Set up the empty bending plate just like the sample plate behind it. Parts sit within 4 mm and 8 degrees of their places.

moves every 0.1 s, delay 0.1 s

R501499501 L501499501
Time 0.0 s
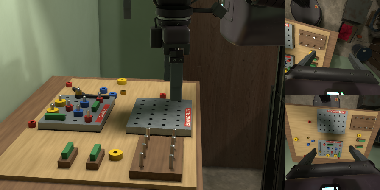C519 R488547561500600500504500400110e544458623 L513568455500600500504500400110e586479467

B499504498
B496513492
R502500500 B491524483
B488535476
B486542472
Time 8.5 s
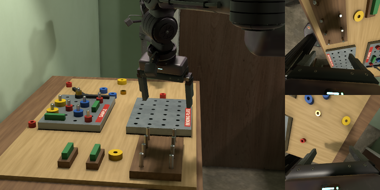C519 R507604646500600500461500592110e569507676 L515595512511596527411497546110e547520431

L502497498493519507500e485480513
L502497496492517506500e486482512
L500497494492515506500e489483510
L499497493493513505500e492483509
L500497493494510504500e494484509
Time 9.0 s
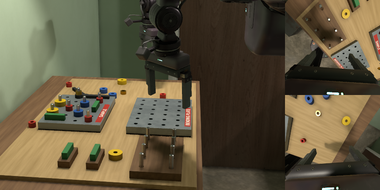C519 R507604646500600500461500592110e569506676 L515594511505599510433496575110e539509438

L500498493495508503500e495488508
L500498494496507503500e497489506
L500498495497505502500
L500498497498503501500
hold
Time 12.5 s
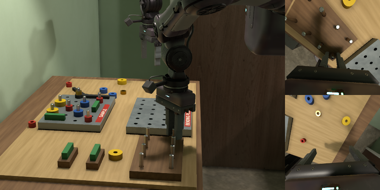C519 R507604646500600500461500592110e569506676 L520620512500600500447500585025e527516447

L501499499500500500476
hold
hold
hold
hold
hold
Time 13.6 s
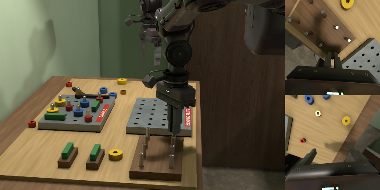C519 R507604646500600500461500592110e569506676 L520615512500600500447500585009e528514447

L498478518
L496487533e476489532
L495494544e470492543
L494497551e470496550
L494500552e474499551
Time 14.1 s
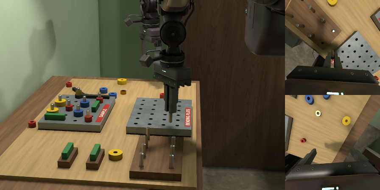C519 R507604646500600500461500592110e569506676 L518607528500600499447500585009e521509458

L494500551e479503550
L494500551e484503550
L494500551e488503550
L494501551e492504550
L493501551
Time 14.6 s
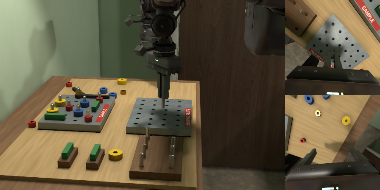C519 R507604646500600500461500592110e569507676 L514607557500600499447501585009e510509487

L493502550
L494502549
L495504543
L496506534
L498508520
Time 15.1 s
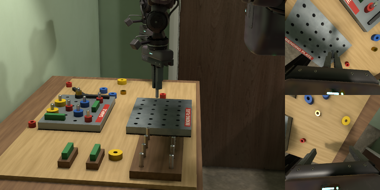C519 R507604647500600500461500592110e569506676 L511609584500600499447501585009e511513513

L499508508
L500505501
hold
hold
hold
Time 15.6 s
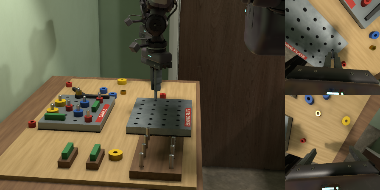C519 R507604646500600500460500592110e569506676 L510612588500600500447500585009e512515519

L501501499
L501504499
L501507499
L501510499501500500500
L501512499
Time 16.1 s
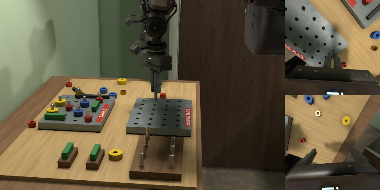C519 R507604646500600500461500592110e569506676 L510615588500600500447500585009e512517519

L501511499
L501506499
hold
hold
L501500499500500500511
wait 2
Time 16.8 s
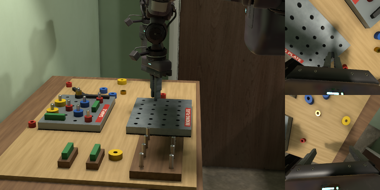C519 R507604646500600500461500592110e569506676 L510619588500600500447500585009e512519520

hold
hold
hold
L501495498e501495502
L501489499
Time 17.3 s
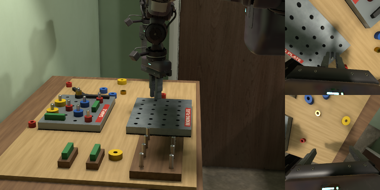C519 R507604646500600500461500592110e569506676 L510619588500600500447500585020e512519520

L501480498
L500472495
L499471484e499477484
L498478469e498475473
L498486457500500500504e497481463
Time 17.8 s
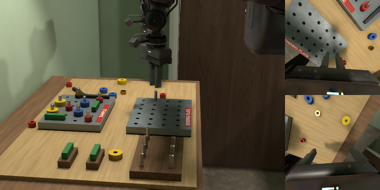C519 R507604647500600500461500592110e569506676 L510607583500600500447500585020e512511515

L497493450e497490456
L496497449e499494455
L497500449e502496456
L497500449e505497456
L497500449e508498456
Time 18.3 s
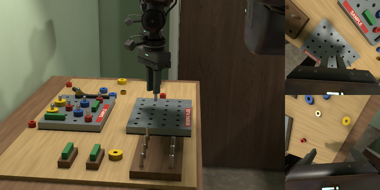C519 R507604646500600500461500592110e569506676 L507604556500600501447499585024e511504491

L496500449e511498456
L496501449e514499457
L497501449e517500458
L497502449e520501459
L497504454
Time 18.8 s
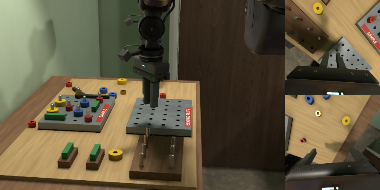C519 R507604646500600500461500592110e569506676 L504605529500600501447500585024e518503466

L497506461
L498507473
L500509487
L501508496
hold
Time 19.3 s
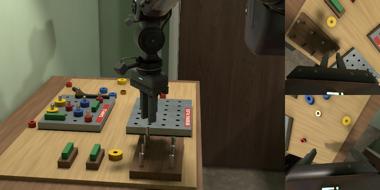C519 R507604646500600500461500592110e569506676 L503609514500600500447500585024e526506452

hold
L501499499
hold
hold
L500506500
L500512500
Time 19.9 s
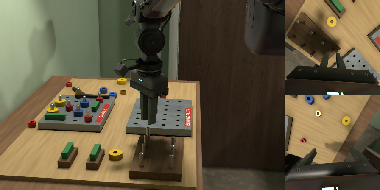C519 R507604646500600500461500592110e569506676 L503610514500600500447500585024e526506452

L500517499
L501520500
L501517499e495514503
L501511499e498514499
L501505499
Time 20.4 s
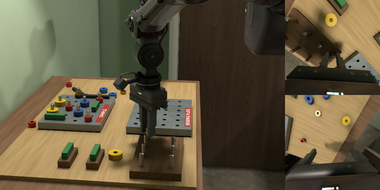C519 R507604646500600500461500592110e569506676 L502619514500600500447500585024e523512453

hold
L501500500
L501500500500500500476
hold
hold
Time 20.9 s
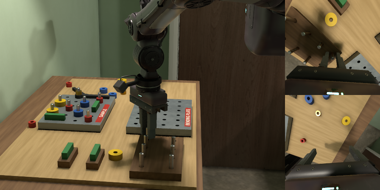C519 R507604646500600500461500592110e569506676 L502620514500600500447500585024e523514453

hold
hold
hold
L501495499
L501488499
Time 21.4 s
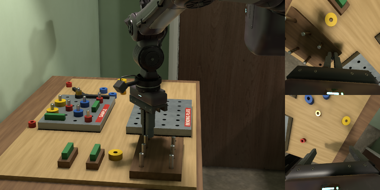C519 R507604646500600500461500592110e569506676 L502620514500600500447500585009e523514453

L502479500
L502472502
L506474511
L512483525
L516491538e481493530
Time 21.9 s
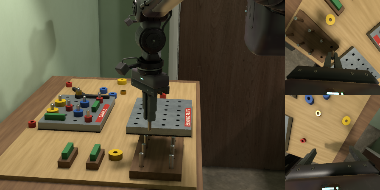C519 R507604646500600500461500592110e569506676 L504608518500600500447500584009e525509452

L520497546e477496539
L521499549e477501545
L522500549e480502547
L522501549
L522501549
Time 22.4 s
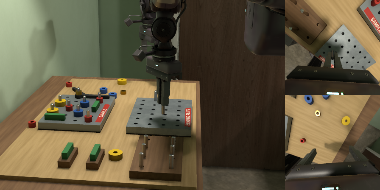C519 R507604647500600500461500592110e569506676 L515607543500600500447500585009e514508473

L521501548
L521502548
L520504545
L518505538e501505542
L513507527
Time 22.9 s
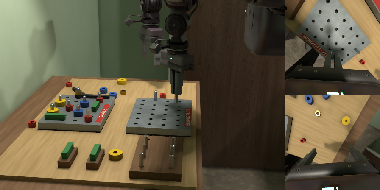C519 R507604647500600500461500592110e569506676 L526609570500600500447501585009e509512501

L507509513
L503508503
hold
hold
hold
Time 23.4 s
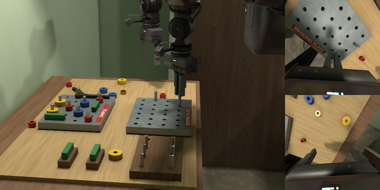C519 R507604646500600500460500592110e569506676 L529613575500600500446500584009e510514510

hold
L501501500
L501504499
L501508499
L501511499
